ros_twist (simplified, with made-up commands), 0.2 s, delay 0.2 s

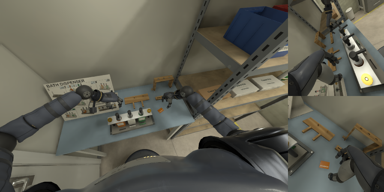R 450 -266 86, -22 19 -96, 97 17 -18, 37, tips 15 11 125, 15 82 126, 7 43 74, -10 40 66, -22 39 60. L 471 95 158, 0 0 -100, -18 98 0, 34, tips 15 -22 125, 23 -71 126, 6 -71 125, -10 -40 66, -22 -39 60. Base. Camera 121 -17 730, 56 -13 -82, -23 -97 0

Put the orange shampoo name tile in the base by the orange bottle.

right_twist: {linear: {x: -0.020, y: 0.023, z: -0.032}, angular: {x: -0.14, y: -0.15, z: -1.16}}
right_gripper: {position: 0.036}
right_thumb: {thumb_x: 0.000, thumb_y: 0.000, thumb_z: 0.000}
right_index: {index_x: 0.000, index_y: 0.000, index_z: 0.000}
right_middle: {middle_x: 0.000, middle_y: 0.000, middle_z: 0.000}
right_ring: {ring_x: 0.000, ring_y: 0.000, ring_z: 0.000}
right_little: {little_x: 0.000, little_y: 0.000, little_z: 0.000}
left_twist: {linear: {x: 0.000, y: 0.000, z: 0.000}, angular: {x: 0.00, y: 0.00, z: 0.00}}
left_gripper: {position: 0.034}
left_thumb: {thumb_x: 0.000, thumb_y: 0.000, thumb_z: 0.000}
left_index: {index_x: 0.000, index_y: 0.000, index_z: 0.000}
left_middle: {middle_x: 0.000, middle_y: 0.000, middle_z: 0.000}
left_ring: {ring_x: 0.000, ring_y: 0.000, ring_z: 0.000}
left_little: {little_x: 0.000, little_y: 0.000, little_z: 0.000}
cmd_vel: {linear: {x: 0.000, y: 0.000}, angular: {z: 0.00}}
